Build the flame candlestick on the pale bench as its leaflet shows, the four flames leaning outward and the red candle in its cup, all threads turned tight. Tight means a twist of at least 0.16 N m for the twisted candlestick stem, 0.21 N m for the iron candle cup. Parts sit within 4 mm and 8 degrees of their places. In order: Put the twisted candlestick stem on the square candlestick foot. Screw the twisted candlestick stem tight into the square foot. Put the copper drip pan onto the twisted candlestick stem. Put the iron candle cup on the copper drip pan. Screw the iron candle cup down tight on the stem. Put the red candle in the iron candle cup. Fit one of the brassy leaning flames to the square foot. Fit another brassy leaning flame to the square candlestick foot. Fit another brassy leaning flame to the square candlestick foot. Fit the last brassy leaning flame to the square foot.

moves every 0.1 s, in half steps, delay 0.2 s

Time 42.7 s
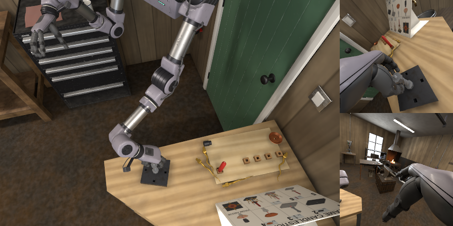C559 R381655420520583447455460420096t515488623i526605624m505606625r484606622l460602603e423686498 L480745329499600499402499482037t515479624i523427626m505427625r489460566l473462559e492671392

L503496501502462499500
hold
hold
hold
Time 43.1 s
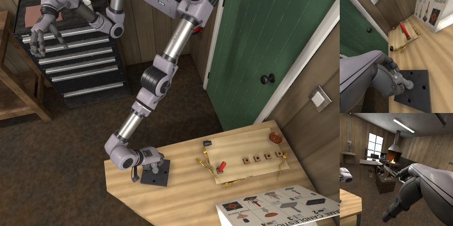C559 R381655420520583447455460420096t515488623i526605624m505606625r484606622l460602603e423686498 L480745329500600500412500453037t515479624i523427626m505427625r489460566l473462559e487661383

Lt500498500i500503500m500502500
L500500500t500495500i499506500m500505500
hold
Lt500496500i499505500m500505500
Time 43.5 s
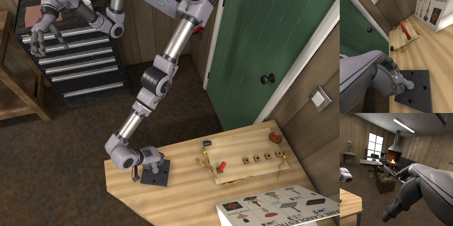C559 R381655420520583447455460420096t515488623i526605624m505606625r484606622l460602603e423686498 L480745329500600500412500453033t515477624i523430626m505429625r489460566l473462559e487660383

Lt500497500m500504500
Lt500496500i500501499
Lt501491498i499507498m500504498
Lt502476492i499514496m500511495r500500497l500500498
L500500500500506500500t504465485i498520493m500517492
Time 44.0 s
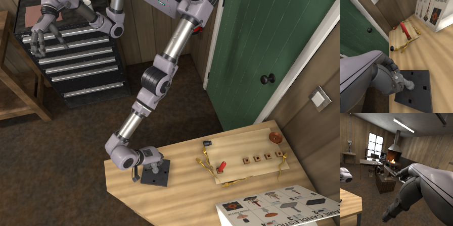C559 R381655420520583447455460420096t515488623i526605624m505606625r484606622l460602603e423686498 L480745329500600500412500453025t515473624i522433625m505434625r489460566l473462559e487660383

L499500498500532500500t504468487i499518494m500514494r500500497l500500497
L500500500500558500500t503473490m500513495r500500497
L500500500498572501500t502481494i499513496m500509497l500500498
L500500500498586501500t502482495i499512497r500500497l500500498
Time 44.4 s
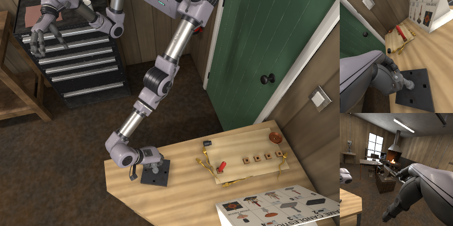C559 R381655420521583447455460420096t515488623i526605624m505606625r484606622l460602603e423686498 L480745329500600501403500474022t515471624i522434625m505435625r489459562l473462556e490669390

L500500500500600500500t502483495i499511497m500508497r500499497l500500498
L500500500500606500500t502485495m500507497l500499498
L500502500498608501500t501487497i499509498m500506498r500499497l500499498
L499502498498604501500t501489497m500505498l500499498
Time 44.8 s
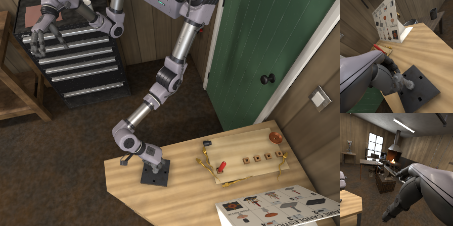C559 R381655420521583447455460420096t515488623i526605624m505606625r484606622l460602603e423686498 L480745329500600501410500544023t515472624i522434625m505435625r488459558l473462554e502683407

L499500498498608501500t501486496i499510497m500506498r500499498l500499498
L500500500499608503500t501485496
L500500500499608503500l500499499
L500500500499606503500t502483495i499510497m500506498
